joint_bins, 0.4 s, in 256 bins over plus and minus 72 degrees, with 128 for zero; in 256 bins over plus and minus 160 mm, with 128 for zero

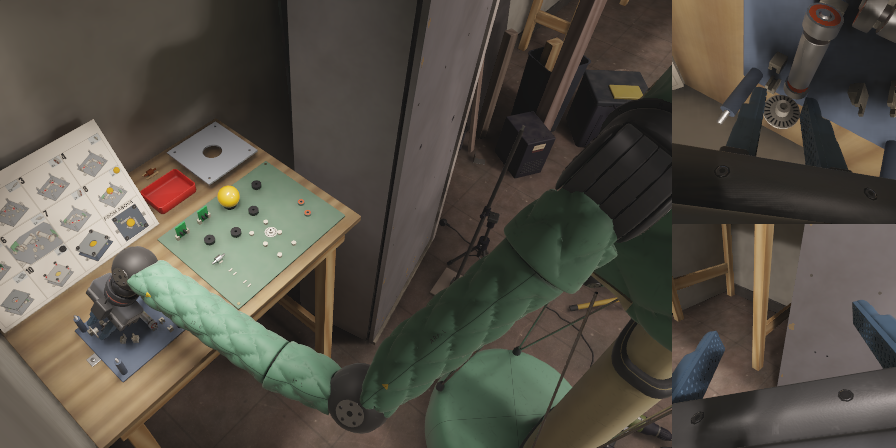R joints -44 21 -20 101 164 -29 -7, 243 -120 693, 80 58 -14, 59 -73 34, 110. L joints 13 39 8 77 8 -75 87, 729 843 902, 24 52 -82, -94 -8 -33, 30. Torso joints 891. Base. Camera -17 894 1983, 44 -45 -78, -69 -72 3

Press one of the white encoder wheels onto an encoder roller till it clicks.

128 128 128 128 128 128 128 255 128 128 128 127 127 129 128 0 128 128 128 128
